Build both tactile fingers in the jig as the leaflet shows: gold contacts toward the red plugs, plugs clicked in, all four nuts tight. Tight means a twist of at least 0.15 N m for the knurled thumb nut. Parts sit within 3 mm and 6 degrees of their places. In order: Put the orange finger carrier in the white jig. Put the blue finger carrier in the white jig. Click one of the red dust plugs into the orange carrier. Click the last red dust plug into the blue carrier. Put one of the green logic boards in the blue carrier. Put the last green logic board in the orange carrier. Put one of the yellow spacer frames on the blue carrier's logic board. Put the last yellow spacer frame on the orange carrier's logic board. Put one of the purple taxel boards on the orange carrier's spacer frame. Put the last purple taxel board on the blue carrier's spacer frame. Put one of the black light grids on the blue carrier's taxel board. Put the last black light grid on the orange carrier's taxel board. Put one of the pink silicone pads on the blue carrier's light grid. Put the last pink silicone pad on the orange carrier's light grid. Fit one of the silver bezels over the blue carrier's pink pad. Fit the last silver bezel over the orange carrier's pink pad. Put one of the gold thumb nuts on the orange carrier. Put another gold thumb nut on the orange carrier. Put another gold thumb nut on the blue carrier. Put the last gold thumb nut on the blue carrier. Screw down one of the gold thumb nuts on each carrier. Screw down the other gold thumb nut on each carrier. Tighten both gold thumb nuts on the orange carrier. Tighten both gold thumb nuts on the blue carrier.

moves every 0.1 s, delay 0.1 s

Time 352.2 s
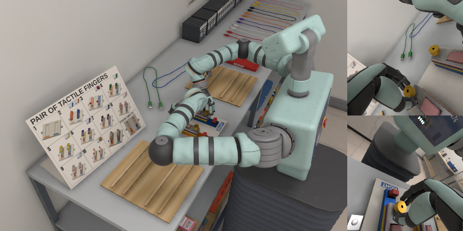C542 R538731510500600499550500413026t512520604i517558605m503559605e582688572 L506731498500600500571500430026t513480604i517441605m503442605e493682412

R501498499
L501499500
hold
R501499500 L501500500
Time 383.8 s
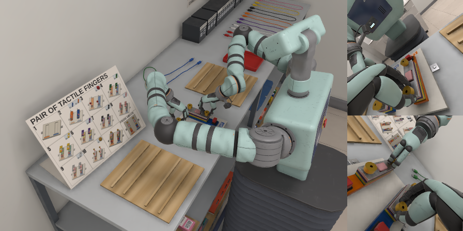C542 R537731510500600500407500538018t512523604i518554605m503555606e580671571 L506731498500600500401500512018t514476605i518445605m503445606e496682432

R502499499500456500500t500497500i500503500m500503500 L502499499500456500500t500502500i500497500m500497500
R502499500500447500500t500498500i500503500m500503500 L502499499500448500500t500503500
R502499500500445500500 L502499499500446500500i500499500
R501498501499446500500t500499500 L501498499501446500500e498489460
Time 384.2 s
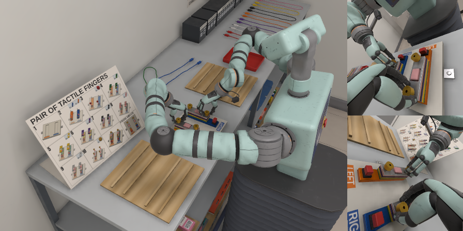C542 R538732510501600501404502474024t512521604i518557605m503558606e596676581 L506731498499600499414499449024t513478605i518442605m503442606e493681415

R501498501499448500500i500501500 L501499499501447500500i500499500
R500498501498449501500 L501499499501449500500t499501500
R499498501498450500500 L501499500501450500500
R499498500499451500500 L502498500501451500500
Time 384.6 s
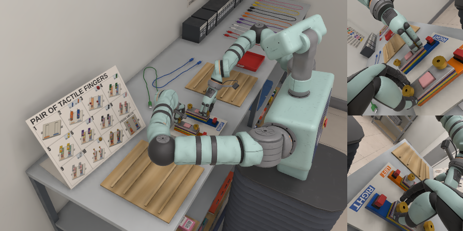C542 R538732510500600501451501413025t512521604i518558605m503559606e597675582 L506732498499600498476498403026t513479605i518441605m503441606e493672405

R500498499499451500500t501499500 L502498500501451500500
R501498499499449499500 L502498501501450500500
R501498499500447499500 L501498501501447501500
R500498499500458500500 L500497501501458502500
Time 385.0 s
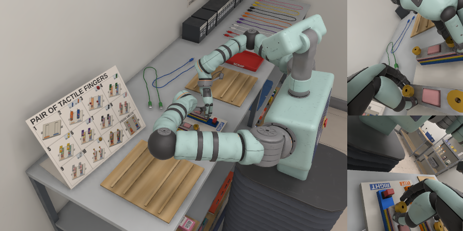C542 R538731510500600500524500403026t513520604i518559605m503559606e585681575 L507732498502600499549498413026t513480605i518441605m503441606e493669411

R501498499500480500500 L501498501501480502500
L502498500
hold
hold
